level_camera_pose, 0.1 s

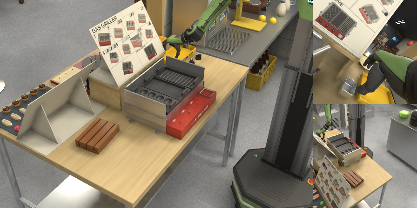R 80 1064 1903, -17 96 21, -80 -26 55, 68, tips 15 5 124, 24 88 125, 6 88 125, -10 40 66. Base. Camera 2008, 0 60 80, 100 0 0
R520766726483596521420474555068t500500500i500500500m500500500r500500500 B500500500

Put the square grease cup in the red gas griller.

R520767726483596521420474555068
